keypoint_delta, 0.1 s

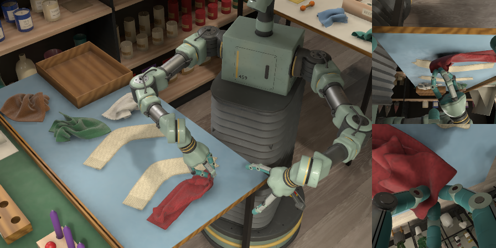R 60 1243 1190, 48 88 5, 87 -48 9, 12, tips 0 -14 147, 12 7 147, -12 7 146. L 224 1168 1045, -42 79 45, -37 30 -88, 142, tips 0 82 147, 71 -41 146, -71 -41 147. Base. Camera 1315, -1 65 76, 100 2 0

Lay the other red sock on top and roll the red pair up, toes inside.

R480508498536482504524480502t500500500i500500500m500500500 L500500500500500500500500500t500500500i500500500m500500500 B500500500
